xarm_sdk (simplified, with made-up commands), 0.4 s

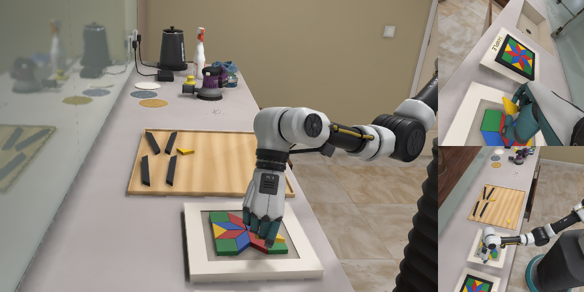R 610 -78 65, -10 -15 -98, 56 81 -18, 15, tips 17 25 106, 17 66 108, 6 44 68, -10 41 61, -21 40 55. Base. Camera 1019 514 548, -40 -83 -38, -91 41 6
arm.set_servo_cartesian([610.2, -77.7, 65.0, -169.6, 0.4, 145.1])
arm.set_gripper_position(131)
arm.move_thumb(17.2, 25.2, 106.4)
arm.move_index(17.2, 66.4, 108.1)
arm.move_middle(6.2, 43.5, 68.4)
arm.move_ring(-9.8, 41.0, 61.1)
arm.move_little(-21.3, 40.4, 55.3)
base.move(0.0, 0.0, 0.0)

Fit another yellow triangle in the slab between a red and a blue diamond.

arm.set_servo_cartesian([611.4, -79.2, 64.0, -169.6, 0.4, 145.1])
arm.set_gripper_position(111)
arm.move_thumb(17.0, 26.0, 105.9)
arm.move_index(17.5, 63.4, 107.2)
arm.move_middle(6.1, 43.5, 68.3)
arm.move_ring(-9.9, 41.2, 61.5)
arm.move_little(-21.0, 40.4, 55.3)
base.move(4.0, -89.0, 7.5)
